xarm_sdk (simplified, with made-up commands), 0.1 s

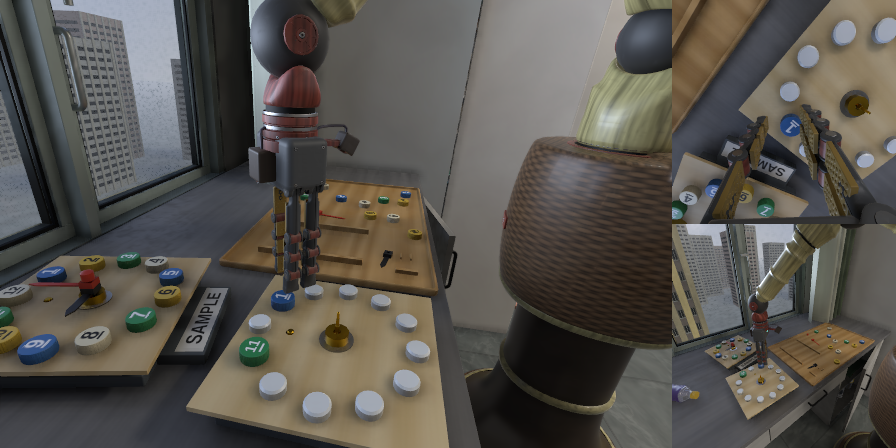R 503 480 96, 0 0 -100, -84 55 0, 40. Base. Camera 300 835 334, 34 -86 -39, -92 -38 5
arm.set_servo_cartesian([502.6, 480.4, 95.9, 180.0, 0.0, -123.4])
arm.set_gripper_position(261)
base.move(0.0, 0.0, 0.0)

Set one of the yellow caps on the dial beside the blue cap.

arm.set_servo_cartesian([499.8, 429.4, 105.2, 180.0, 0.0, -116.4])
base.move(0.0, 0.1, 0.0)
